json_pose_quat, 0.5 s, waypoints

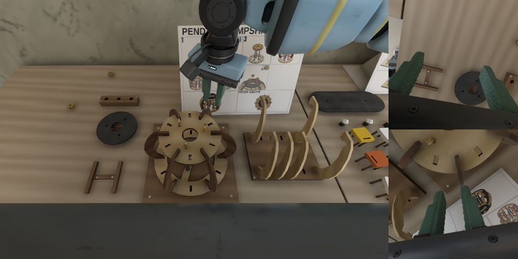R 482 -46 213, -1 0 -100, 46 89 0, 22. L 395 426 279, -2 21 -98, 100 5 -1, 76. Base. Head 0 57. Camera 177 1 534, 54 0 -84, 0 -100 0
{"right": {"position": [0.482, -0.046, 0.213], "rotation": [0.003, -0.237, -0.972, 0.000], "gripper": 0.022}, "left": {"position": [0.395, 0.426, 0.279], "rotation": [0.079, -0.687, -0.719, -0.069], "gripper": 0.076}, "base": [0.000, 0.000, 0.000], "head": [-0.001, 0.995]}

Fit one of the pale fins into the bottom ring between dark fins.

{"right": {"position": [0.363, -0.193, 0.208], "rotation": [0.000, 0.005, -1.000, -0.004]}, "left": {"position": [0.394, 0.426, 0.280]}}
